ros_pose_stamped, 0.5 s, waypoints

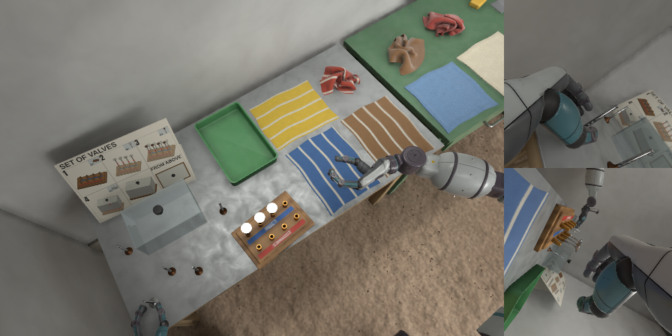R 798 -222 174, 88 47 -1, -47 88 0, 41, tips 21 27 153, 30 88 155, 6 89 154. L 806 590 43, 90 -42 -11, -42 -91 0, 34, tips 21 -31 153, 30 -85 155, 5 -85 154. Base. Camera 526 261 1268, 37 -20 -91, -58 -81 -6
right_pose: {position: {x: 0.7977, y: -0.2217, z: 0.1737}, orientation: {x: -0.170, y: 0.689, z: 0.172, w: 0.684}}
right_gripper: {position: 0.0410}
right_thumb: {thumb_x: 0.0212, thumb_y: 0.0269, thumb_z: 0.1530}
right_index: {index_x: 0.0302, index_y: 0.0880, index_z: 0.1550}
right_middle: {middle_x: 0.0056, middle_y: 0.0887, middle_z: 0.1542}
left_pose: {position: {x: 0.8064, y: 0.5896, z: 0.0428}, orientation: {x: 0.729, y: -0.161, z: 0.650, w: 0.144}}
left_gripper: {position: 0.0339}
left_thumb: {thumb_x: 0.0210, thumb_y: -0.0306, thumb_z: 0.1529}
left_index: {index_x: 0.0295, index_y: -0.0850, index_z: 0.1547}
left_middle: {middle_x: 0.0054, middle_y: -0.0849, middle_z: 0.1542}
base: {forward: 0.0000, left: 0.0000, turn_left: 0.000}

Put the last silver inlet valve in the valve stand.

right_pose: {position: {x: 0.7976, y: -0.2216, z: 0.1738}, orientation: {x: -0.170, y: 0.689, z: 0.172, w: 0.684}}
right_gripper: {position: 0.0414}
right_thumb: {thumb_x: 0.0211, thumb_y: 0.0270, thumb_z: 0.1530}
left_pose: {position: {x: 0.8137, y: 0.5859, z: 0.0417}, orientation: {x: 0.729, y: -0.161, z: 0.649, w: 0.144}}
left_gripper: {position: 0.0264}
left_thumb: {thumb_x: 0.0211, thumb_y: -0.0329, thumb_z: 0.1529}
left_index: {index_x: 0.0295, index_y: -0.0815, index_z: 0.1547}
left_middle: {middle_x: 0.0059, middle_y: -0.0820, middle_z: 0.1542}
